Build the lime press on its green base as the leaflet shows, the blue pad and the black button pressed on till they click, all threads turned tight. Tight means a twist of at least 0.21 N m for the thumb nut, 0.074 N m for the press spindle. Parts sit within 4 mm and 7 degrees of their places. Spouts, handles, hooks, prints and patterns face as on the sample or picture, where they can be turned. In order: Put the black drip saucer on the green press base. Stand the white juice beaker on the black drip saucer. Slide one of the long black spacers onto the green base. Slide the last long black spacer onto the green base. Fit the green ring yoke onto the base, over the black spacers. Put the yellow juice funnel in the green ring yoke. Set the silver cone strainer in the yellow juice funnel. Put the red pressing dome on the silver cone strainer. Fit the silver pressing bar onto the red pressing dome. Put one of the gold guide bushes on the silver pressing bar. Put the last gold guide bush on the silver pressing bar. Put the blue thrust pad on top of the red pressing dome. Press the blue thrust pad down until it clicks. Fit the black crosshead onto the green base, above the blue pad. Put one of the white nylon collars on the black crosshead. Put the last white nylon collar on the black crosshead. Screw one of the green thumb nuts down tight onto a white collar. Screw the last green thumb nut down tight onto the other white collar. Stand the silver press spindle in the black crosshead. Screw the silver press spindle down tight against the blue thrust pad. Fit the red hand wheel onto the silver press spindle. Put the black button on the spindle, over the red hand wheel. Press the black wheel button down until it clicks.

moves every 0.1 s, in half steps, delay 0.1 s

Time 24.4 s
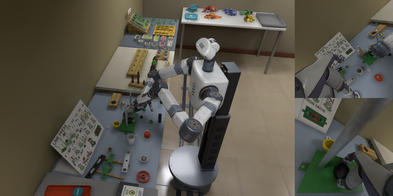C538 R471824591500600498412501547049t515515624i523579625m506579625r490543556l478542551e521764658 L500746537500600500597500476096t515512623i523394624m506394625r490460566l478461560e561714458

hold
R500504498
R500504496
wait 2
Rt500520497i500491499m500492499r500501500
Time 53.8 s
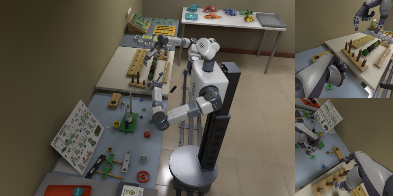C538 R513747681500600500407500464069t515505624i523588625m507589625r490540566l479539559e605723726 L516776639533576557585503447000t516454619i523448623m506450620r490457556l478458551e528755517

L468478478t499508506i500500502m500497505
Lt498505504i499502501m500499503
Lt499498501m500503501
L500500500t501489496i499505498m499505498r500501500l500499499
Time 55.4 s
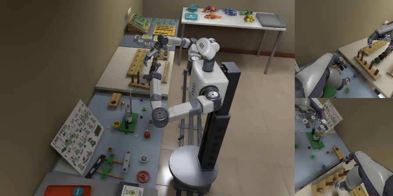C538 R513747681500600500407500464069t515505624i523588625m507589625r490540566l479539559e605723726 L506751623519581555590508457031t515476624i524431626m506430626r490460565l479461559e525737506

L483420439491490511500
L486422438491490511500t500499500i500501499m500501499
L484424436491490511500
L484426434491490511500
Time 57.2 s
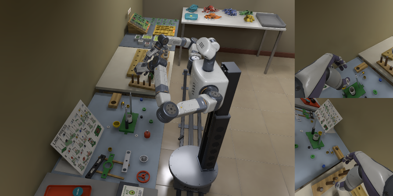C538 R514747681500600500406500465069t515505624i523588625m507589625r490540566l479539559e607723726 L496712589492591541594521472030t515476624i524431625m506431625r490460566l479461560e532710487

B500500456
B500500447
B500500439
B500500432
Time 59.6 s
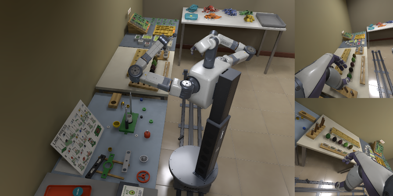C538 R617747727500600500411500546069t515505624i523588625m507589625r490540566l479539559e713723689 L537712678526591534543521412030t515476624i524431625m506431625r490460566l479461560e486710582

R436516496 L476450467501496506500
R408526493500504500500t500505500i500495500m500495500 L462428451501494510500
R396534491500506500500t500504500i500495500m500495500 L459420444501492510500
R395544489502506500500t500504500m500495500 L459412440501492512500
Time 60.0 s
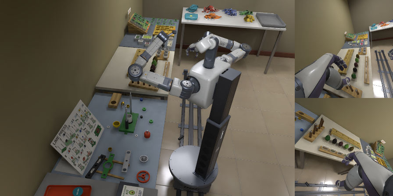C538 R606750727500600500412500548060t515509624i523583625m507584625r490540566l479539559e706721697 L533704672521592534544523413030t515476624i524431625m506431625r490460566l479461560e486705578

R403554490504506499500t500501500i501500500m500500501 L461414441501492512500
R413568489504508499500t500506500i500498500m500498500r500500499 L459412440501492512500
R427582487504510499500t500502500i500499500r499500500 L457412440501492510500e509456459
R454594484506510497500t500506500i500496500m500496499r500500499 L457414440499492510500e513454461
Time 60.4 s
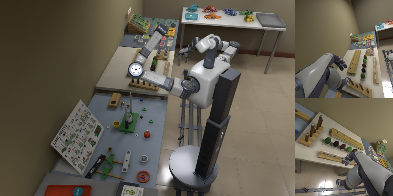C538 R586761725501600501414500552053t515513624i524581625m507581626r490540566l479539559e689722712 L524685660511593536547527416030t515476624i524431625m506431625r490460566l479461560e487696569

R484604484508510497500t500499500i500499500m500499500r500500501 L459414440499492512500
R514608488509510495500t500499500 L463414443501492512500
R534608488509510495500i500501500 L461412443501490512500
R544606489509510495500m500501500 L459414440501490512500
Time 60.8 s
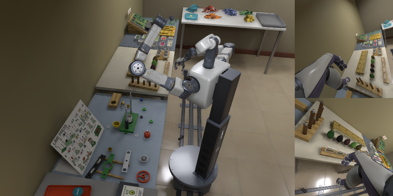C538 R582785721505600507419500559049t515515624i524578625m507579625r490540566l479539559e682727716 L513665646500593537550532419030t515476624i524431625m506431625r490460566l479461560e489687562

R544602489509508495500e507512495 L459416442499490512500
R540606489509506493500e498518500 L459414442499490512500
R533606490509506493500 L459414442501490512500
R532608490509506491500 L459416444501490512500e531456478
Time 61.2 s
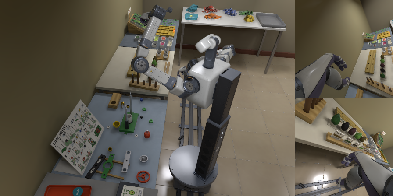C538 R591807719510599512422500563050t515514624i524579625m507580625r490540566l479539559e683731715 L504646633490593536553536423030t515476624i524431625m506431625r490460566l479461560e494678557

R529610492511506491500 L459416442499490512500e538448468
R525612491511506491500 L459414442499490512500e544446473
R523610491511506491500 L461418443501492512500e540452485
R521610491511504491500 L466430451501492510500
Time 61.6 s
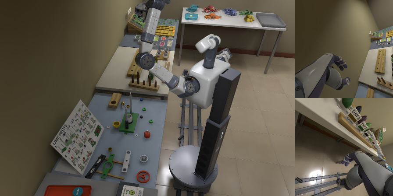C538 R597831718517597519425500567050t515514624i524579625m507580625r490540566l479539559e677741716 L495628621480592534555540426030t515476624i524431625m506431625r490460566l479461560e501668552

R519610492511504491500 L474446465499492508500
R517612492509504491500e451566492 L484470480
R515612492509502489500e447568487 L495490495
R513614492511502489500e446574479
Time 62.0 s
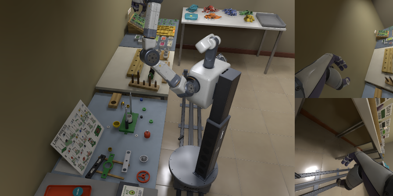C538 R601854716524594525427500569050t515514624i524579625m507580625r490540566l479539559e668754715 L490619615475591533556542428030t515476624i524431625m506431625r490460566l479461560e508661552

R511612491511502489500e447576471
R511612491511504491500e446576465 L500500500
R513608492511504491500e449574459
R511594491509502491500
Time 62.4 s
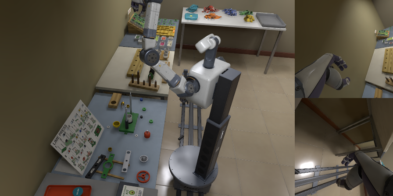C538 R603875715531590531429500570050t515514624i524579625m507580625r490540566l479539559e657770710 L490619615474591533556542428030t515476624i524431625m506431625r490460566l479461560e508661552

R507572495507500493500
R504540497
R502514498
hold
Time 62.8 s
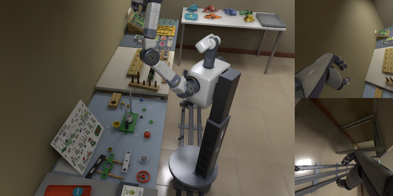C538 R606891714535587535429500571050t515514624i524579625m507580625r490540566l479539559e650781702 L490619615474591533556542428030t515476624i524431625m506431625r490460566l479461560e508661552

hold
hold
R500502500 L500504500
R500508500e496508500 L500510500e499510496
R500518500e496518501 L500516500e500518498
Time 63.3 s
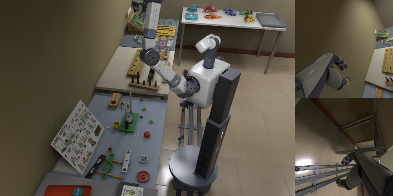C538 R606891714535587535429500571050t515514624i524579625m507580625r490540566l479539559e649781702 L490619615474591533556542428030t515476624i524431625m506431625r490460566l479461560e508661552

R500524500e498526502 L500524500e502526500
R500530500e500532500 L500530500e502532500
R500536500e500538500 L500536500e500538500
R500542500e498542498 L500542500e498542500
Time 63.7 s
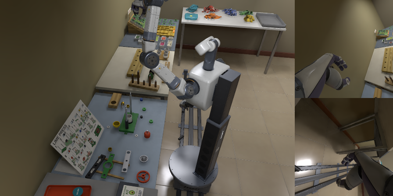C538 R606895714535587535429500571050t515514624i524579625m507580625r490540566l479539559e649786702 L490623615474591533556542428030t515476624i524431625m506431625r490460566l479461560e508666552

R500548500e497546496 L500548500e494548497
R500550500e497548494 L498552500e493550495
R500546500e498546498 L498546500e496546498
R500542500e500544500 L500542500e500542500
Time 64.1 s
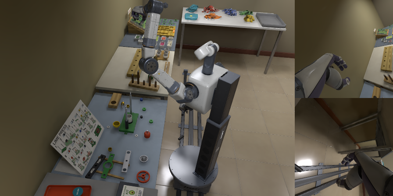C538 R605906714535587535429500571050t515514624i524579625m507580625r490540566l479539559e649795701 L490634615474591533556542428030t515476624i524431625m506431625r490460566l479461560e507676551

R500542500e500542500 L502540500e502542500
R502542500e500542500 L502542500e500542500
R500540500e500542500 L500542500e498542500
R500540500e500542500 L498540500e500542500
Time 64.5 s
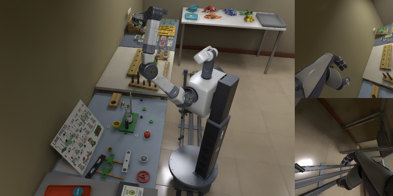C538 R606915714535587535429500571050t515514624i524579625m507580625r490540566l479539559e648804701 L490643615474591533556542428030t515476624i524431625m506431625r490460566l479461560e507685551

R500542500e500542500 L498540500e500542500
R500540500e500542500 L500540500e500540500
R500540500e500542500 L502540500e500542500
R500538500e500540502 L500538500e502540500
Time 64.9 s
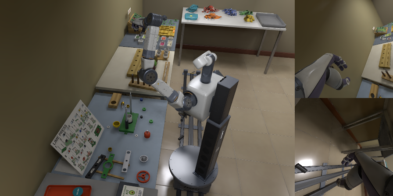C538 R605923714535587535429500571050t515514624i524579625m507580625r490540566l479539559e648813701 L490651615474591533556542428030t515476624i524431625m506431625r490460566l479461560e506694551

R500542500e498544500 L500542500e500544498
R500542500e500542500 L500542500e498544498
R500542500e500542500 L500542500e498542500
R500540500e500542500 L500540500e500542500
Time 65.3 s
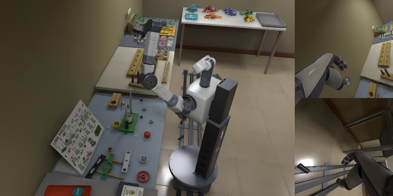C538 R605932714535587535429500571050t515514624i524579625m507580625r490540566l479539559e648821701 L490660615474591533556542428030t515476624i524431625m506431625r490460566l479461560e506702551

R500540500e500542500 L500540500e500542500
R500540500e500542500 L500540500e500542500
R500540500e500542500 L500540500e500542500
R500540500e500542500 L500540500e500542500
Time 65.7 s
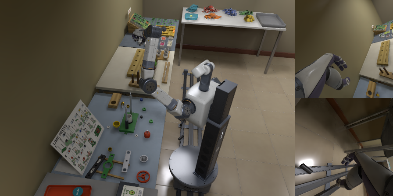C538 R605940714535587535429500571050t515514624i524579625m507580625r490540566l479539559e648830701 L490668615474591533556542428030t515476624i524431625m506431625r490460566l479461560e506711551

R500540500e500540500 L500540500e500540500
R500540500e500542500 L500540500e500542500
R500540500e500542500 L500540500e500542500
R500538500e500540502 L500540500e502540500
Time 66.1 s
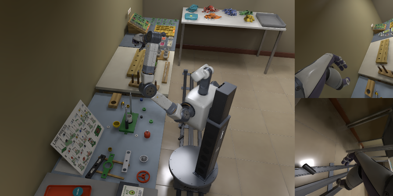C538 R605949714535587535429500571050t515514624i524579625m507580625r490540566l479539559e649839701 L490677615474591533556542428030t515476624i524431625m506431625r490460566l479461560e506719551

R502542500e498542500 L500542500e500542498
R500540500e498542500 L500540500e500542500
R500542500e498542498 L500542500e498542500
R500540500e500542500 L500540500e500540500
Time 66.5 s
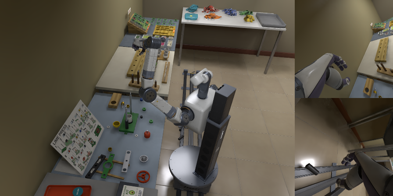C538 R606957714535587535429500571050t515514624i524579625m507580625r490540566l479539559e648847701 L490685615474591533556542428030t515476624i524431625m506431625r490460566l479461560e506728551

R500540500e500542500 L500540500e500542500
R500540500e500542500 L500538500e502540500
R500538500e500540500 L500540500e502540500
R500540500e500542500 L500542500e500542500
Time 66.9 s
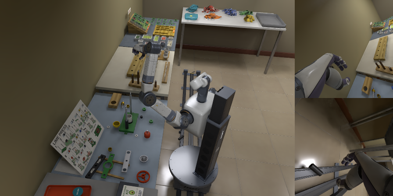C538 R605966714535587535429500571050t515514624i524579625m507580625r490540566l479539559e649856701 L490694615474591533556542428030t515476624i524431625m506431625r490460566l479461560e506736551

R500540500e500542500 L500542500e500542500
R500544500e498544500 L500542500e500542500
R500542500e500542500 L500540500e500542500
R500540500e500542500 L500540500e500540500
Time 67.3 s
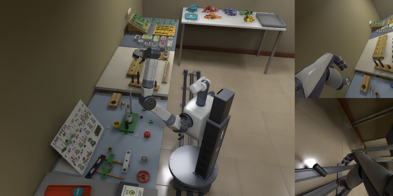C538 R605974714535587535429500571050t515514624i524579625m507580625r490540566l479539559e649864701 L490702615474591533556542428030t515476624i524431625m506431625r490460566l479461560e506745551

R500538500e500540500 L500540500e500540500
R500536500e500538502 L500536500e504538500
R500530500e503534506 L500528500e507532505
R502524500e503528504 L502522500e507526505
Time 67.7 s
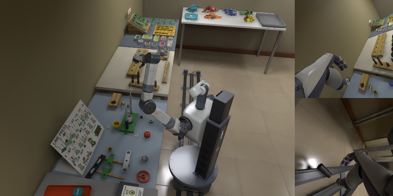C538 R605983713535587535429500571050t515514624i524579625m507580625r490540566l479539559e649873702 L490711615474591533556542428030t515476624i524431625m506431625r490460566l479461560e507753551

R500516500e502520502 L502516502e504518502
R498508500e500510500 L500510500e500510498
hold
hold
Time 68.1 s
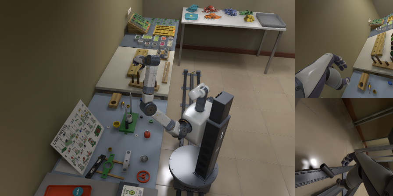C538 R605987713535587535429500571050t515514624i524579625m507580625r490540566l479539559e649877702 L490715615474591533556542428030t515476624i524431625m506431625r490460566l479461560e508757552

L500500500
R500502500
hold
R500514500t500505500i500495500m500495500
R500536498500502500500
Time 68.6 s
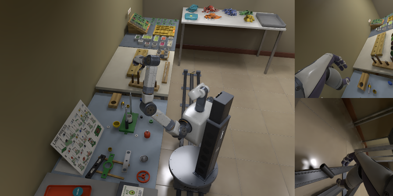C538 R605987714535587535429500571050t515514624i524579625m507579625r490540566l479539559e649877702 L490715615474591533556542428030t515476624i524431625m506431625r490460566l479461560e508757552

R500556498t500501500i500499500m500499500
R502566498t500505500i500498500m500498500r500500499
R500564500t500500499i500499500m499500500
R500556500t500507499i500496499m500496499l500500499e467534460
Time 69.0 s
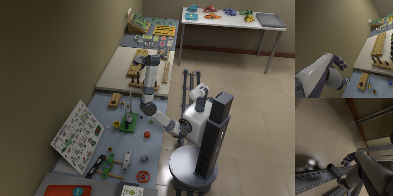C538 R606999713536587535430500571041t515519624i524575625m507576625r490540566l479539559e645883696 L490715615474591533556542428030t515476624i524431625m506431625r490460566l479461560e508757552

R500544500502500500500t500499500i501500500m500499500l500499500
R500532500i500501500
R500520498r500500501l500500501
R500510500
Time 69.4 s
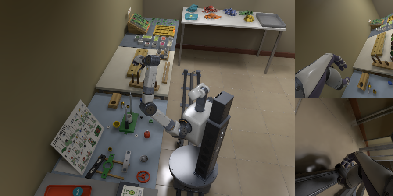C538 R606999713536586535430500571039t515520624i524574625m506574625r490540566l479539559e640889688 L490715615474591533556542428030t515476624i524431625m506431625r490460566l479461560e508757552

hold
hold
hold
Rt500512500i500489500m500489500
Ri500488500
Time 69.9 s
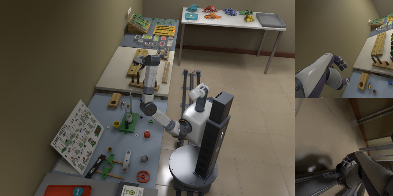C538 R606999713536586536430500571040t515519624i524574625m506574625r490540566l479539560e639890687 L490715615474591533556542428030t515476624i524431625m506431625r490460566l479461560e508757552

Rt500512500i500488500m500488500
Rt500503500i500497500m500499500
Rt501510497i499497499m500496498r500500498l500500498
R500500500t502521492i498493496m499492495r500500497l501500497
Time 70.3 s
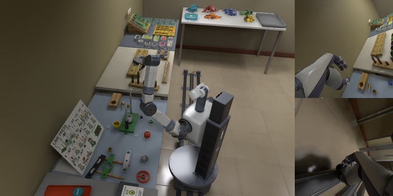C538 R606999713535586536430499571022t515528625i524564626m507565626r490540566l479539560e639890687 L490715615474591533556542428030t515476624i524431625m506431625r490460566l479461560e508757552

Rt503527489i498488495m499488494
Rt502525490r500500497l501501497
Rt502525491i499486496m500486495r500500497
Rr500500497l500500498
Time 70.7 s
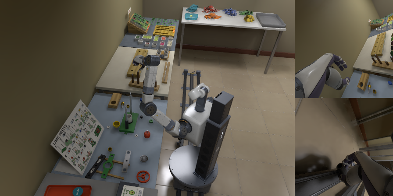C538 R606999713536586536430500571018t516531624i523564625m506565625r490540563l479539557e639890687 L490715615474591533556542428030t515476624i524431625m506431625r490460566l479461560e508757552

Rr500500497l500500498
hold
Rt502526490r500501497l500501498
R500498500 L500498500
R500494500r500501498l500501498 L500494500
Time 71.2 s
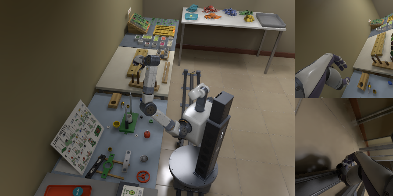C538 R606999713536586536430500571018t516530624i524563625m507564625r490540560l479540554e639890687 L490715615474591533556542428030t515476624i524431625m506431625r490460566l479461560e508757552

R500488500e498486502 L500488500e498490500
R500480500r499501498l500501498e496478498 L500480500e496482498
R500474500e497472496 L500474500e494474497
R500470500e498468498 L500468500e498470498
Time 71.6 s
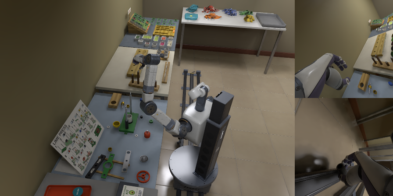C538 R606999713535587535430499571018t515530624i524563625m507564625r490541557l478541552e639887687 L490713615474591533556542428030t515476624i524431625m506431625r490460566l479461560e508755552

R500462500r500502499e500462500 L500462500e498462498
R500454500e501454504 L500454500e500456500
R500448500e505450507 L500450498e504452502
R500448500e507452509 L500448500e505452505
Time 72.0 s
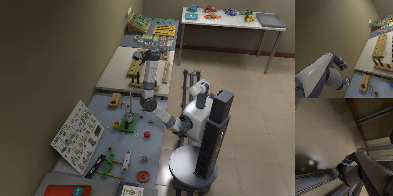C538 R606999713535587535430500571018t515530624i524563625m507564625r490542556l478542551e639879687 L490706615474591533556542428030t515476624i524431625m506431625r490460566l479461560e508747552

R500450500e505452507 L500450500e504454502
R500454500e501454504 L502452500e502454500
R500458500e500458500 L500458500e498458500
R500458500e500458500 L500458502e498460500
